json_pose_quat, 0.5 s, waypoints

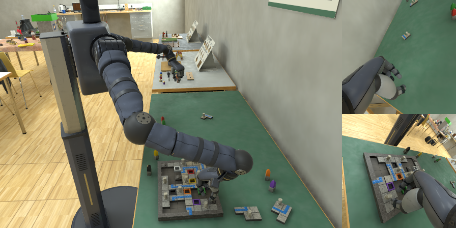R 281 -565 68, 1 0 -100, -38 93 -1, 9, tips 15 30 124, 16 64 125, 6 44 73, -10 41 65, -22 40 58. L 600 399 143, 0 0 -100, -37 93 0, 8, tips 15 -30 124, 15 -64 126, 6 -43 74, -10 -40 66, -21 -39 60. Base. Camera -73 -1124 732, 33 82 -46, 92 -39 -3
{"right": {"position": [0.281, -0.565, 0.068], "rotation": [0.004, -0.193, 0.981, -0.002], "gripper": 0.009, "thumb": [0.015, 0.030, 0.124], "index": [0.016, 0.064, 0.125], "middle": [0.006, 0.044, 0.073], "ring": [-0.010, 0.041, 0.065], "little": [-0.022, 0.040, 0.058]}, "left": {"position": [0.600, 0.399, 0.143], "rotation": [0.000, 0.187, -0.982, 0.002], "gripper": 0.008, "thumb": [0.015, -0.030, 0.124], "index": [0.015, -0.064, 0.126], "middle": [0.006, -0.043, 0.074], "ring": [-0.010, -0.040, 0.066], "little": [-0.021, -0.039, 0.060]}, "base": [0.000, 0.000, 0.000]}

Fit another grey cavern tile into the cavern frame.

{"right": {"position": [0.437, -0.440, 0.067], "rotation": [0.003, -0.058, 0.998, -0.001], "thumb": [0.016, 0.030, 0.124], "index": [0.015, 0.064, 0.125], "middle": [0.006, 0.043, 0.075], "ring": [-0.010, 0.040, 0.065], "little": [-0.021, 0.039, 0.060]}, "left": {"position": [0.601, 0.399, 0.143], "index": [0.015, -0.063, 0.126]}}
